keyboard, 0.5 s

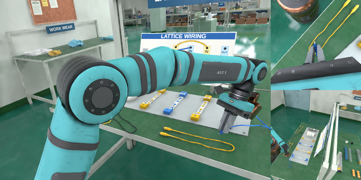R 289 432 600, -36 92 -15, -39 0 92, 10. Camera 503, -3 39 92, 100 9 0

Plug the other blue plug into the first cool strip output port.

> a12 r72 w25 i8 q13 l13 x10
